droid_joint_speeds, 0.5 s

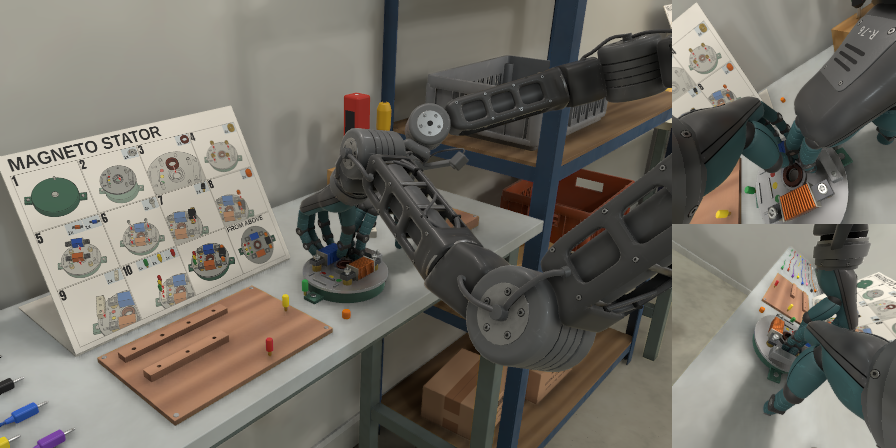R joints 72 11 -93 57 107 -42 -47, 606 64 36, 2 5 -100, 20 98 5, 85, tips 15 -4 125, 24 97 125, 7 96 125, -10 40 66. L joints 31 15 -28 85 16 -71 27, 646 137 50, -1 -9 -100, -100 4 0, 18, tips 15 -30 124, 27 -62 125, 4 -63 125, -12 -63 121. Torso joints 405. Base. Camera 19 872 529, 59 -70 -41, -76 -65 1

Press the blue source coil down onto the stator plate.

[0.00, -0.01, 0.00, -0.02, 0.00, 0.00, -0.01, 0.05, 0.000, 0.000, 0.000, 0.000, 0.000, 0.000, -0.002, 0.004, 0.000, 0.000, 0.000, 0.000, 0.00, 0.01, 0.00, 0.01, 0.01, -0.01, 0.00, 0.99, 0.000, -0.001, -0.002, -0.001, -0.002, 0.001, -0.001, 0.002, 0.000, -0.001, 0.002, -0.002, 0.000, 0.000, 0.000, 0.000]
